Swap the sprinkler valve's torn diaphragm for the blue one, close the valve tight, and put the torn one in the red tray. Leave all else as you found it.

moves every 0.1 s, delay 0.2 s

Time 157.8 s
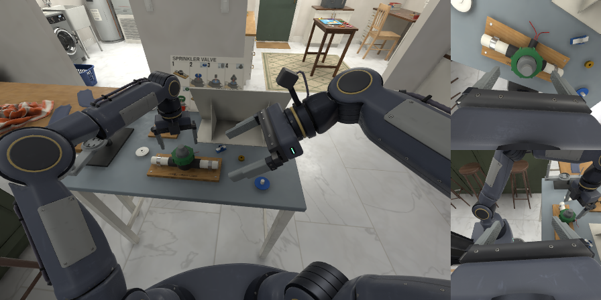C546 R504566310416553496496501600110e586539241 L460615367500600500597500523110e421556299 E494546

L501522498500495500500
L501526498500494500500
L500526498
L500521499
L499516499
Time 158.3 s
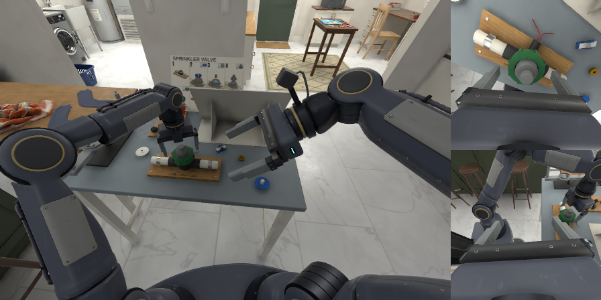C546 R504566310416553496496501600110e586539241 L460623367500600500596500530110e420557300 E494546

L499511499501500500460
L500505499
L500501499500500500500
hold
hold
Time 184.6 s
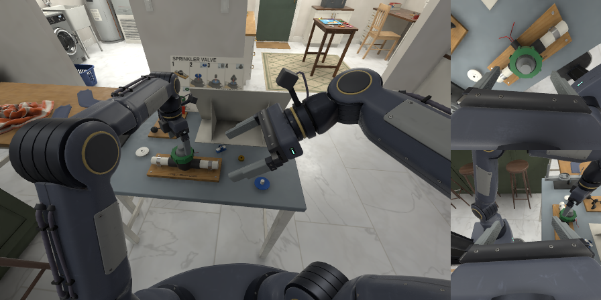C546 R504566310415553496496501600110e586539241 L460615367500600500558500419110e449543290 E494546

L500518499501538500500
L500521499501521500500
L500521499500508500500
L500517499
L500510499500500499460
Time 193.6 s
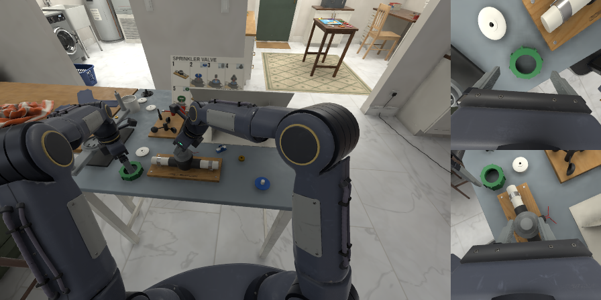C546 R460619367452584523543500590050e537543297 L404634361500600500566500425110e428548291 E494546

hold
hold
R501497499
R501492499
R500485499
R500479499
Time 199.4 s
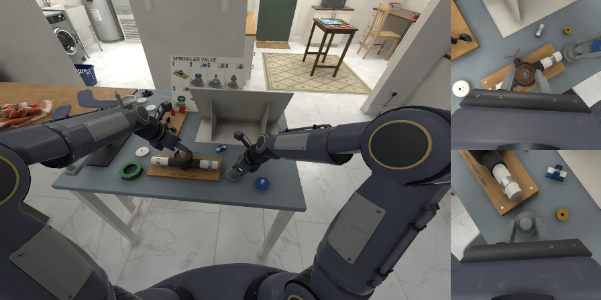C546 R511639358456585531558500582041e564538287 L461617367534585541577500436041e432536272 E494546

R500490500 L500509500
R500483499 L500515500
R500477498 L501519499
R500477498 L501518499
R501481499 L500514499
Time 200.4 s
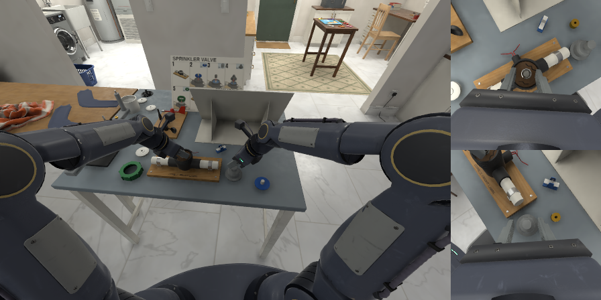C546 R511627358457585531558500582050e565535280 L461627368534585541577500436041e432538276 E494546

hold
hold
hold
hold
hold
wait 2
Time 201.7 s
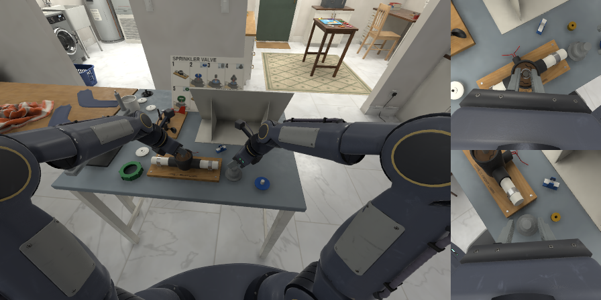C546 R511627357457585531558500582050e565535280 L461623368534585541577500436021e432537274 E494546

hold
hold
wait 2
R499500499 L500499499
hold
hold
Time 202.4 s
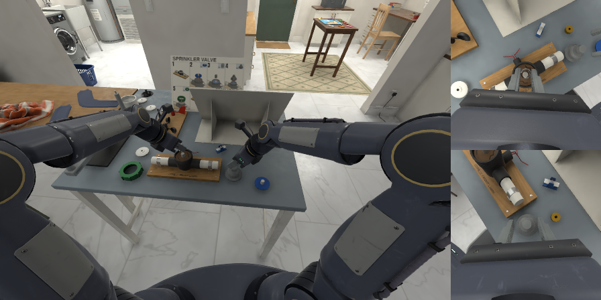C546 R511627357457585531558500582050e565535280 L461619368534585541577500436021e432537273 E494546

hold
R492497501500499500479 L493495499500498500500
R482495503500498500500 L483491499500496500500
R468493505500497500500 L471485499500493500500
R458492506500496500500 L462480499500491500500
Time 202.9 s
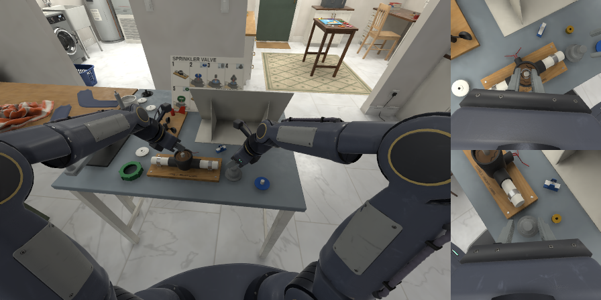C546 R509627358456585531557500582050e564535281 L460618368533585541578500437021e432536273 E494546

R450490507500496500500 L454478499500488500500
R447490508500495499500 L451479499500487500500
R444489508500495499500 L452489500500487500500
R445489509500495500500e468510519 L458502500500488501500
R449489508500495500500 L470520499500492501500
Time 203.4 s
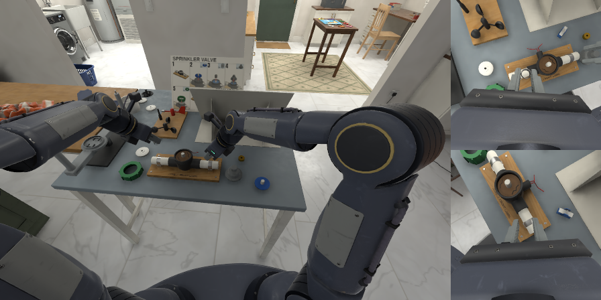C546 R484623362455585526550500586029e552537288 L437608368525585547589499454021e429535266 E494546

R456491507500496500500 L483531499
R466493505500497501500 L492529499
R478495503500498501500 L498520499
R491497501 L502509499
R498498500
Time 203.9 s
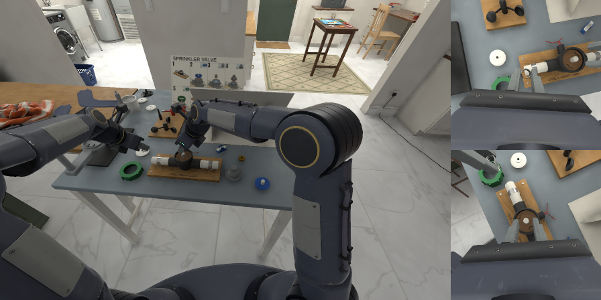C546 R462619366454586523544500590029e536542295 L425619368520585549593500462021e427537269 E494546

L501499499
hold
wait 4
R502499499 L502498499
hold
hold
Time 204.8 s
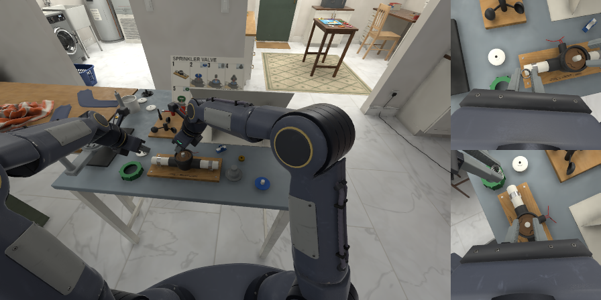C546 R460618367453586522544500590029e534543296 L425621368520585549593500462021e427537270 E494546

hold
R502506499
R503512500
R503517500
R502519499
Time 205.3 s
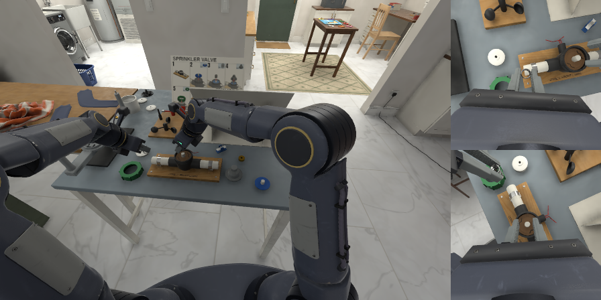C546 R460619367453586522544500590029e535543296 L426621368520585549593500462021e427537270 E494546

R501517499
R501511499
R501505499
hold
hold
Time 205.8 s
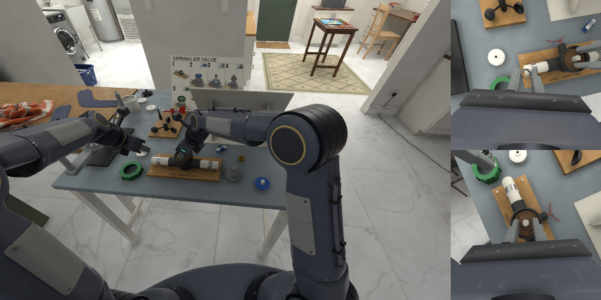C546 R461628367453586522544500590029e534545299 L426621368520585549593500462021e427537270 E494546

R501499499501500500471
hold
hold
hold
hold
hold
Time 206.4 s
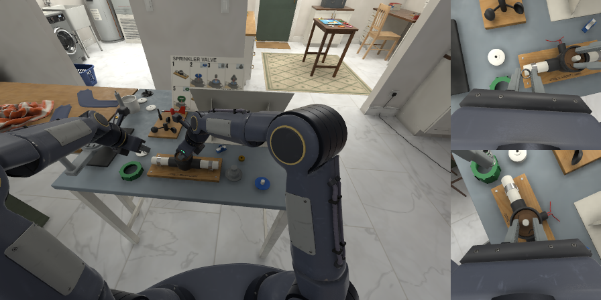C546 R461628367453585523544500590029e534545299 L426621368520585549593500462021e427537270 E494546

R500498499
R500494499
R501490499
R501485499
R501482500
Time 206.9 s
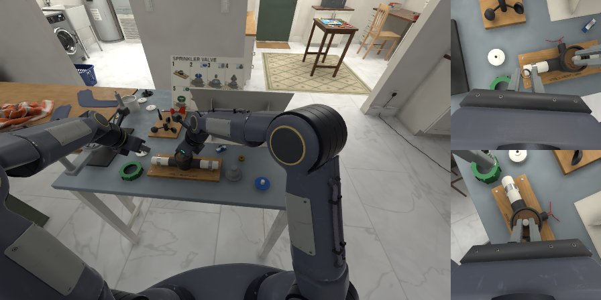C546 R461627367453586523544500590013e534545299 L426621368520585549593500462021e427537270 E494546

R501484499
R501488499
R501494499
hold
hold
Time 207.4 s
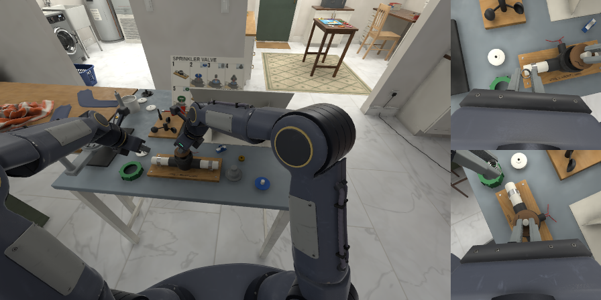C546 R461620367453585523544500590013e535543296 L426621368520585549593500462021e427537270 E494546

R501491499
R502482499
R506470499
R513466499
R528471499500503500500
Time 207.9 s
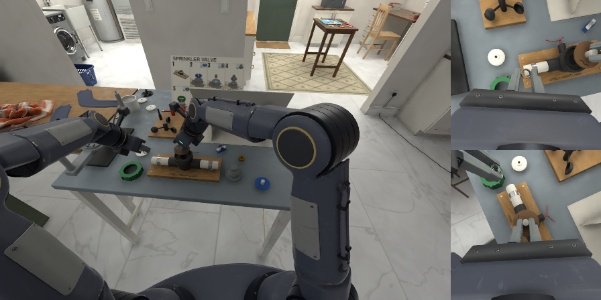C546 R461617367453585523544500590013e535542295 L426621368520585549593500462021e427537270 E494546

R542485499499507500500
R549501499499509500500
R552512499500509500500
R552518499500508500500
R553519499500508500500
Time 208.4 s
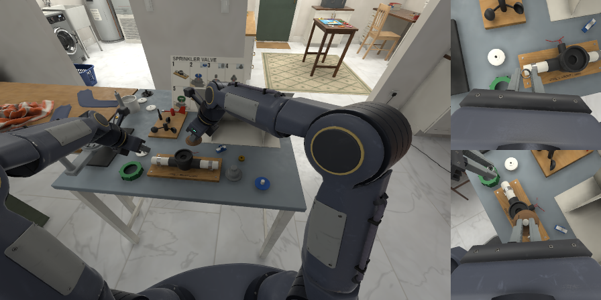C546 R477606367455586526551500586013e545537288 L426621368520585549593500462021e427537270 E494546

R552519499500508499500
R551519499500508499500
R551519499500508500500
R552519499500509500500
R552518499500509500500
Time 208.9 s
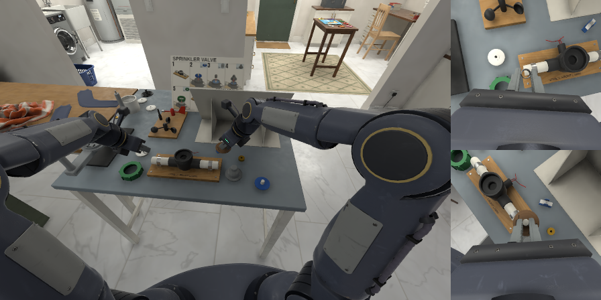C546 R501615367459586532562500579013e558535282 L425621368520585549593500462021e427537270 E494546

R550518499500508500500
R549520499500508499500
R545522499500509499500
R533527499
R522532499
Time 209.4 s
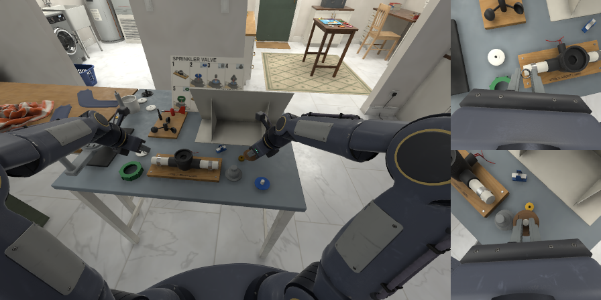C546 R531627366465585539574500567013e567535279 L425621368520585549593500462021e426537270 E494546

R511531499
R504524498
R500516499
R499511499
hold
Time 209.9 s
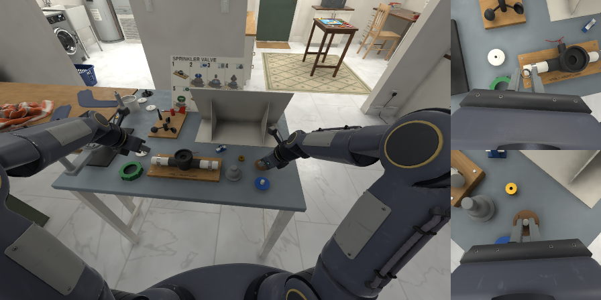C546 R541641366467586540577500563013e570538285 L425621368520585549593500462021e426537270 E494546

R500501499
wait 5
R499500499
hold
hold
hold
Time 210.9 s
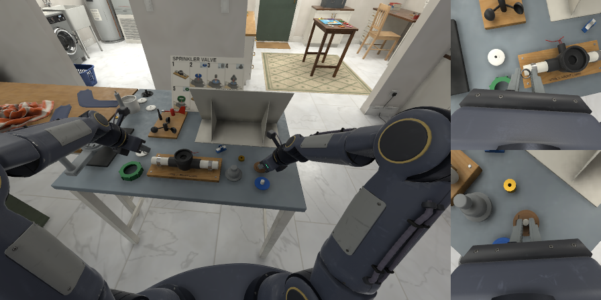C546 R541645366468586540577500563013e570539288 L425621368520585549593500462021e426537270 E494546

R500500499500500500520
hold
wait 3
R500499500
hold
hold
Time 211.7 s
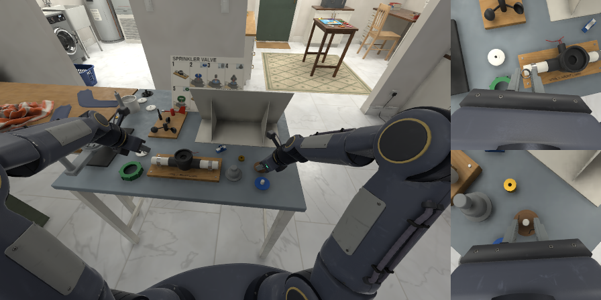C546 R541645366468586540577500563033e570539288 L425621368520585549593500462021e426537270 E494546

R500494499
R500486499
R499478493
R498473482500499500500
R497477469
R497489460500498500500
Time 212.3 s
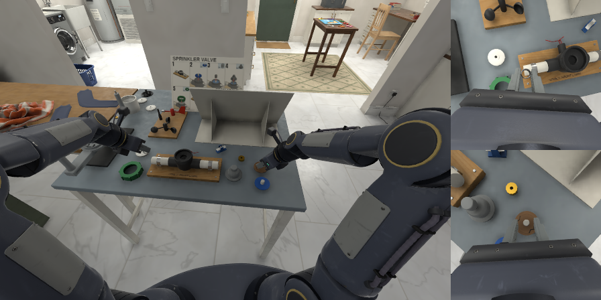C546 R540640365468586540577500563033e569538284 L425621368520585549593500462021e426537270 E494546

R496499461
R497501471500498500500
R498501483
R499500492
hold
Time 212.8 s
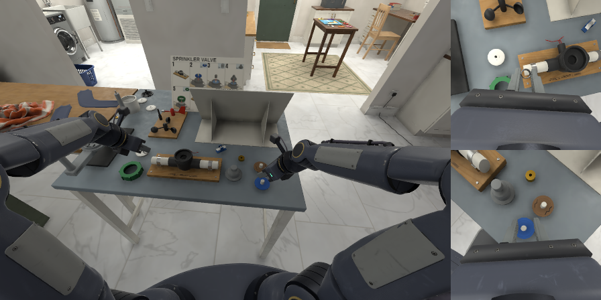C546 R538634348466585540576499565033e574534267 L425621368520585549593500462021e426537270 E494546

hold
hold
hold
R501506498
R501513498
R501518498
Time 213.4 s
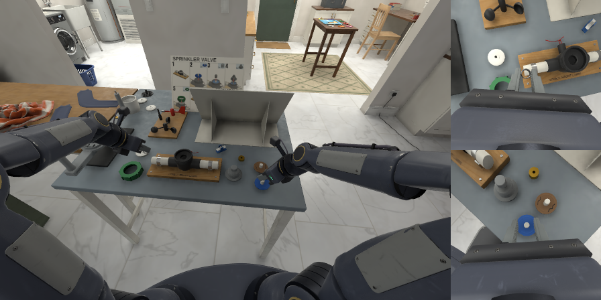C546 R538635346466586539575500566033e575534266 L425621368520585549593500462021e426537270 E494546

R501518498
R501516498
R500511499
R500505499
hold
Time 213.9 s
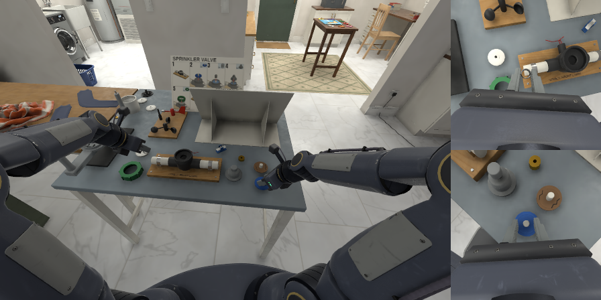C546 R539642346466586539575500566033e573535272 L425621368520585549593500462021e426537270 E494546

hold
hold
R500500500500500500467
hold
hold
hold
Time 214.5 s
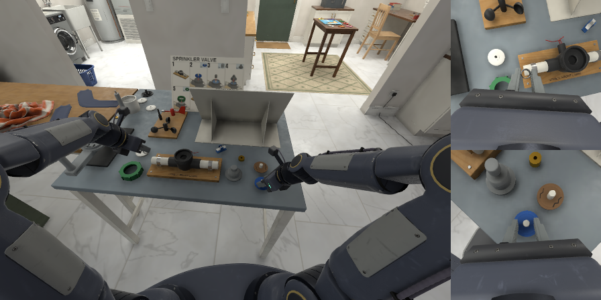C546 R538645346466586539575500566033e573535274 L425621368520585549593500462021e426537270 E494546

hold
hold
hold
hold
R500496499
R500492499
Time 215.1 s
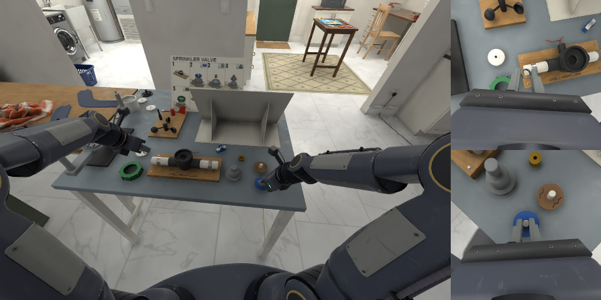C546 R538645346466586539575500566013e573535274 L425621368520585549593500462021e426537270 E494546

R500487499
R500483499
R501482499
R501485499
R500491499
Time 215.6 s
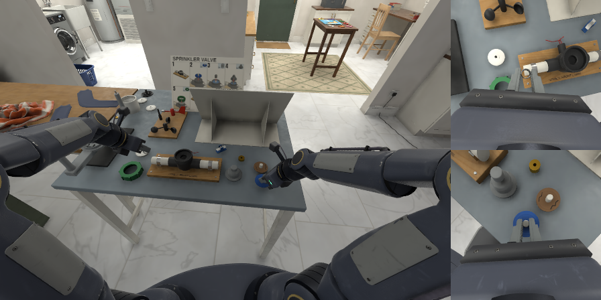C546 R538640346466586539575500566013e573535269 L425621368520585549593500462021e426537270 E494546

R500496500
hold
hold
hold
R493497497500499500500
R484495494500498500500
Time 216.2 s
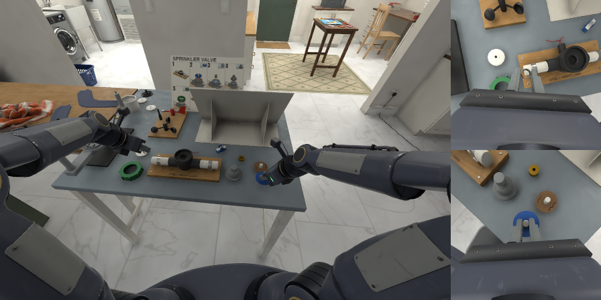C546 R539636346466586539575500566013e574534266 L425621368520585549593500462021e426537270 E494546

R473492491500496500500
R464489489500495500500
R457487488500495501500
R452486488500494501500
R449485490500493500500
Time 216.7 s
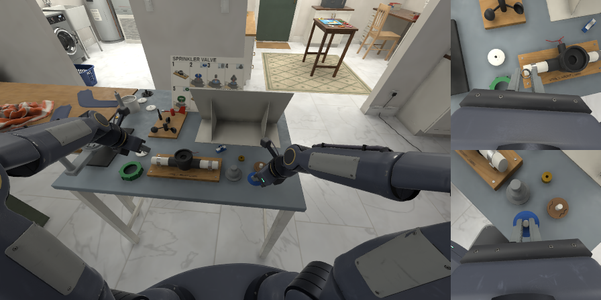C546 R528633343465586537572500569013e573534265 L425621368520585549593500462021e426537270 E494546

R449485493500493500500
R448484497500493501500e482499514
R450484502500493501500e479500517
R452484508500493500500e475500520
R452483514500493500500
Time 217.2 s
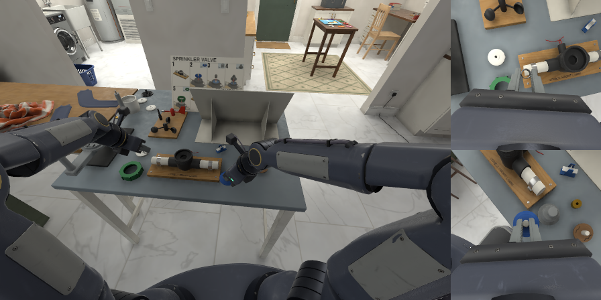C546 R502625340460586533563500577013e566533269 L425621368520585549593500462021e427537270 E494546

R455484522500493501500
R460485528501493501500
R464485533501493501500
R465486535501494501500
R467492534500494500500
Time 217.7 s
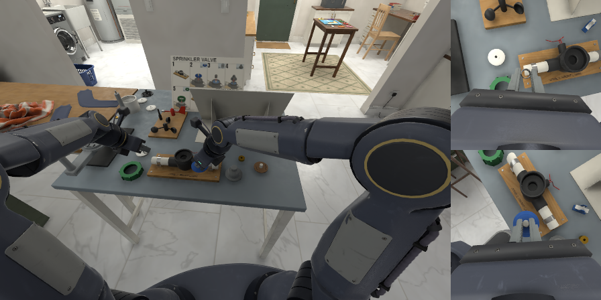C546 R478618349456586527553500585013e552534281 L425621368520585549593500462021e427537270 E494546

R471500531500494500500
R480515522500496501500
R490526512
R496526504
R499518500501500500500
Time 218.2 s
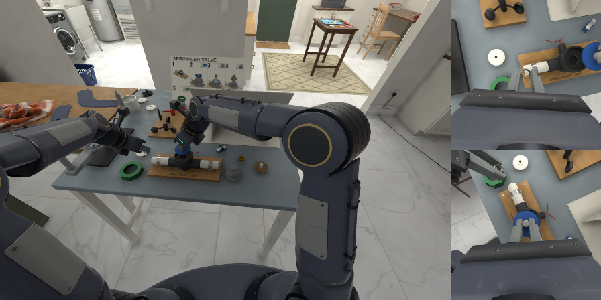C546 R462615365454586522544500590013e538542297 L426621368520585549593500462021e427537270 E494546

R501509499
hold
hold
hold
hold
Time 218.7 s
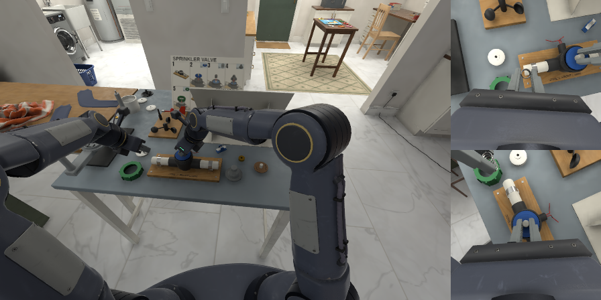C546 R460625367454586523544500590013e536545300 L426621368520585549593500462021e427537270 E494546

hold
hold
R501499499
hold
R502499499
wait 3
R501502499
R501505499
R501507499
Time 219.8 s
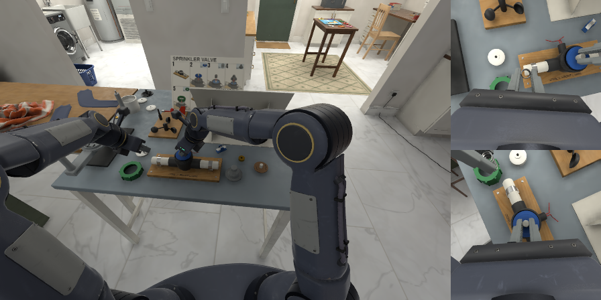C546 R461625367454586523544500590013e536545300 L426621368520585549593500462021e427537270 E494546

R501508499
hold
hold
R503504498
L501499499
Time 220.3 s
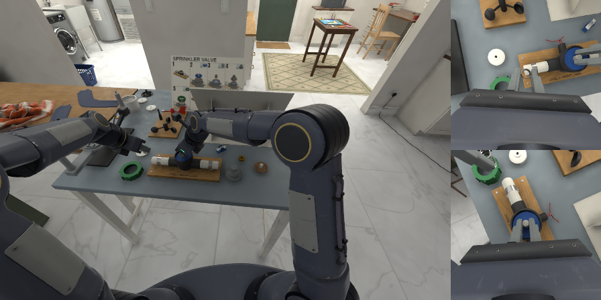C546 R460627367453585523544499590013e536545301 L426621368520585549593500462021e427537270 E494546

hold
R503502498500500501500
R502500498500500502500
R502498498501500504500
R502495498502500506500
